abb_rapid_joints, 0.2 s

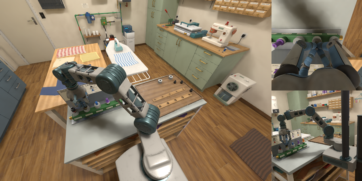R joints 7 -53 31 74 -1 75 0, 540 302 142, -1 0 -100, 70 72 -1, 7, tips 0 -13 157, 13 0 158, 0 13 157, -13 0 158. Torso joints 590. Base. Head -23 46. Camera 15 132 703, 64 -27 -72, -39 -92 0
MoveAbsJ [7.4,-52.9,31.4,74.2,-0.6,74.9,0.1], vmax, fine, tool0;
g_MoveTo 7.4;
Set_thumb [0.0,-13.2,156.9];
Set_index [13.2,0.0,157.5];
Set_middle [0.0,13.2,156.9];
Set_ring [-12.9,0.0,157.5];
Set_torso [589.7];
Set_base [0.0,0.0,0.0];
Set_head [-22.9,45.8];

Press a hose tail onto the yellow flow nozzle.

MoveAbsJ [7.1,-52.5,31.1,73.6,-0.6,75.7,0.1], vmax, fine, tool0;
g_MoveTo 11.2;
Set_thumb [0.0,-16.1,156.9];
Set_index [16.2,0.0,157.5];
Set_middle [0.0,16.2,156.9];
Set_ring [-15.9,0.0,157.5];
Set_base [0.1,0.0,0.0];
